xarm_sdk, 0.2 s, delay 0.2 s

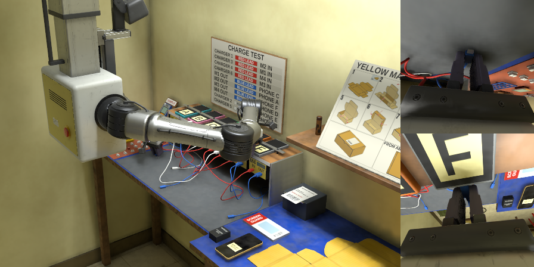R 506 -316 1019, -5 0 -100, 0 -100 0, 11. L 430 223 840, 33 11 -94, -32 95 0, 13. Camera -680 -1661 1854, 54 75 -39, 81 -58 0
right.set_servo_cartesian([505.8, -315.7, 1018.9, 179.9, 2.8, 0.1])
right.set_gripper_position(98)
left.set_servo_cartesian([429.8, 223.2, 839.9, -179.8, 20.4, -161.3])
left.set_gripper_position(122)

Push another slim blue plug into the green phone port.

right.set_servo_cartesian([506.3, -315.3, 1020.6, 180.1, 2.7, 0.2])
right.set_gripper_position(207)
left.set_servo_cartesian([429.4, 222.2, 841.4, -179.7, 20.2, -161.3])
left.set_gripper_position(0)
